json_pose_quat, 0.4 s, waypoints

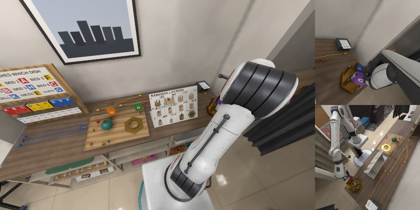R 456 -532 1046, 3 -3 -100, 57 -82 5, 0, tips 22 56 176, 33 74 178, 9 75 177, -15 61 80, -31 59 72. Base. Head -15 48. Camera 17 134 1597, 65 -17 -74, -26 -97 0
{"arm": {"position": [0.456, -0.532, 1.046], "rotation": [0.021, 0.953, 0.302, 0.010], "gripper": 0.000, "thumb": [0.022, 0.056, 0.176], "index": [0.033, 0.074, 0.178], "middle": [0.009, 0.075, 0.177], "ring": [-0.015, 0.061, 0.080], "little": [-0.031, 0.059, 0.072]}, "base": [0.000, 0.000, 0.000], "head": [-0.260, 0.837]}

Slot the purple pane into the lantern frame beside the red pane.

{"arm": {"position": [0.457, -0.533, 0.978], "rotation": [0.021, 0.957, 0.289, 0.010], "thumb": [0.025, 0.079, 0.168], "index": [0.031, 0.061, 0.172], "middle": [0.008, 0.066, 0.172], "ring": [-0.015, 0.062, 0.079], "little": [-0.030, 0.059, 0.072]}, "head": [-0.261, 0.837]}
